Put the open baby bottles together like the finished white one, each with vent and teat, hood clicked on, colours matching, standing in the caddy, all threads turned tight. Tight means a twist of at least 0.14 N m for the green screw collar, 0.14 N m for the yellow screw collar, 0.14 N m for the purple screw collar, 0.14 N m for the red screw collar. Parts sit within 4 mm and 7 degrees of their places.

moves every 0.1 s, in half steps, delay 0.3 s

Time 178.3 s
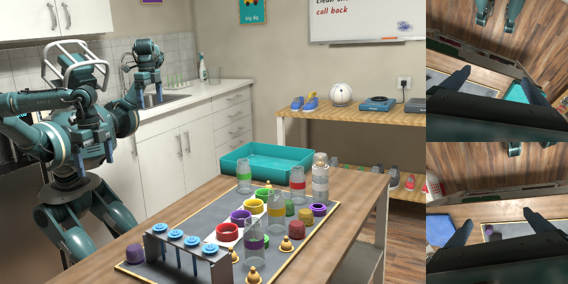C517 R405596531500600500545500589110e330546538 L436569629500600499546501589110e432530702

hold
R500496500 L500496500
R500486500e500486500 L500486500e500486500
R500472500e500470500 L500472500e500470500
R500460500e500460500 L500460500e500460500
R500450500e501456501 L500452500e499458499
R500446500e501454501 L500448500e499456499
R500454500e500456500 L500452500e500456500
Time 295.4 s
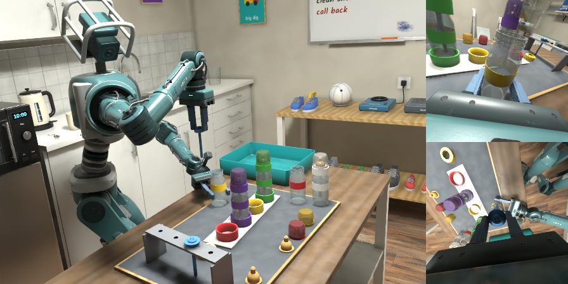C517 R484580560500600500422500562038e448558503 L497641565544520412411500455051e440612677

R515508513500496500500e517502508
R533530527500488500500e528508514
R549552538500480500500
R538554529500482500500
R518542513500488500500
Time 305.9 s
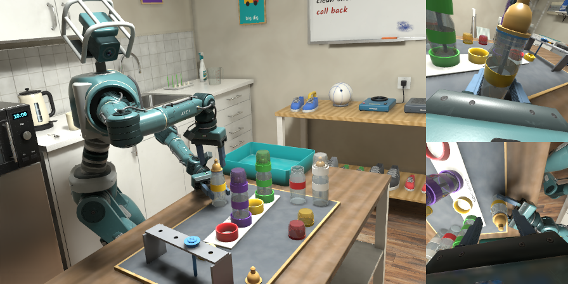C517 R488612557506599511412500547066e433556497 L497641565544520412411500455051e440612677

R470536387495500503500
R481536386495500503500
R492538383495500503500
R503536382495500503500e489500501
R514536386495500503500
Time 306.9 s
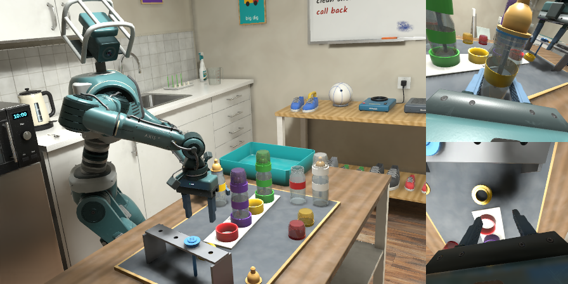C517 R482632498501600503412500547066e413547496 L497641565544520412411500455051e440612677

R505522494
R503508500499500501500
hold
hold
hold
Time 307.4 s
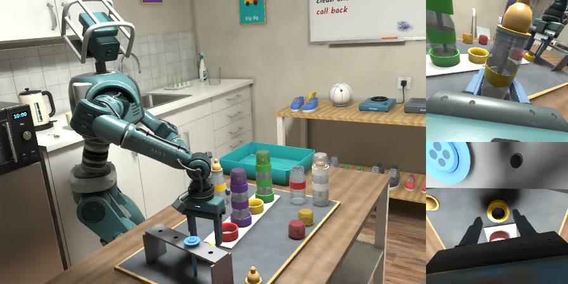C517 R485640490500600500412500547066e419549496 L497641565544520412411500455051e440612677

hold
R497514503
R495528503
R497538503
R500542500
R500532500
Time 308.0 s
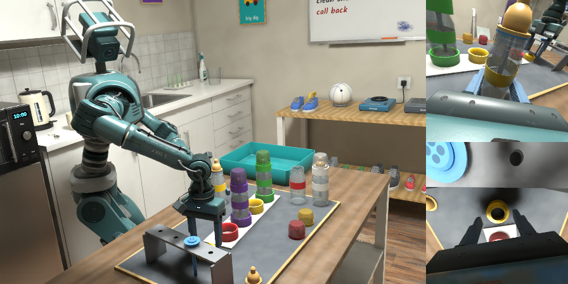C517 R484643491500600500412500547066e420550496 L497641565544520412411500455051e440612677

R500518500500500500482
hold
R500502500
hold
hold
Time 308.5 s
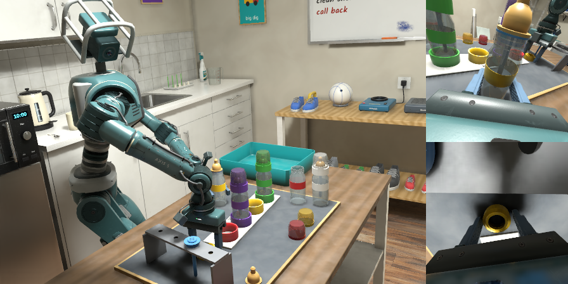C517 R484650491500600500412500547056e423552496 L497641565544520412411500455051e440612677

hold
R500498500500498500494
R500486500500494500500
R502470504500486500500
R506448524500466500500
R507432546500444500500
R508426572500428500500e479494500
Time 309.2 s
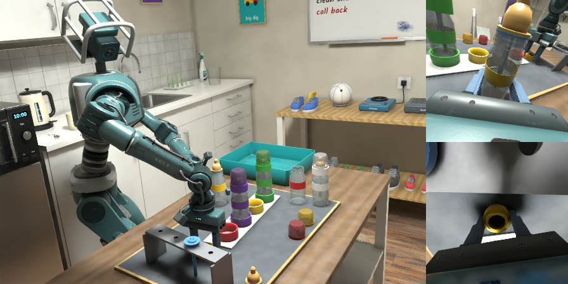C517 R484646491500600500410500543053e421551496 L497641565544520412411500455051e440612677

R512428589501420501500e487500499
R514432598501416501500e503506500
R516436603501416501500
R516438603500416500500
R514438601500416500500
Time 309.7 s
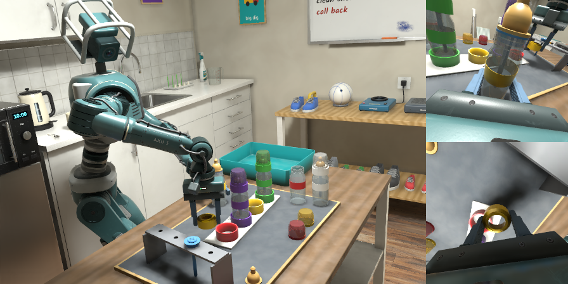C517 R486629508500600500401500486054e417549495 L497641565544520412411500455051e440612677

R514438604501416501500
R514438604501416501500
R514438604501416501500
R514440604501416501500
R513448603501420501500
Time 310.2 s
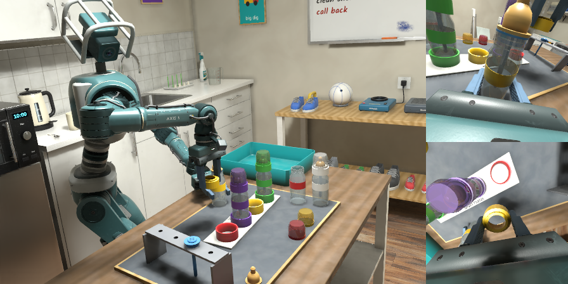C517 R490612536501600500442500419053e428554496 L497641565544520412411500455051e440612677

R514462598500424500500
R512494580500436500500
R507522558500448500500
R505534531500464500500e522508514
R502532513500476500500
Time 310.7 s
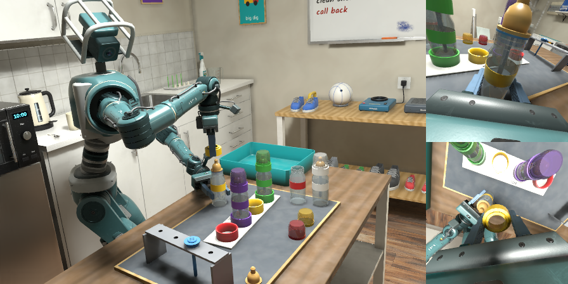C517 R493598563501600500513500401053e451563505 L497641564544520412411500455051e440612677

R500520503501486501500
hold
hold
hold
R500514497
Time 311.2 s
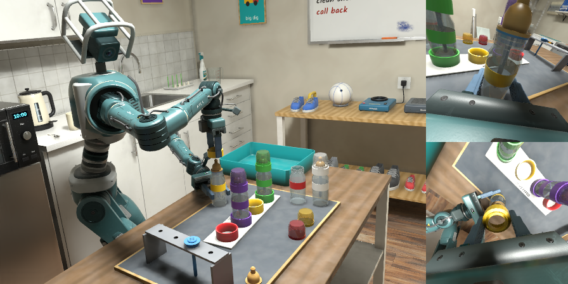C517 R494605569500600500539500408053e454565507 L497641564544520412411500455051e440612677

R500532494
R501548496
R500554497
R501546499
R500534500
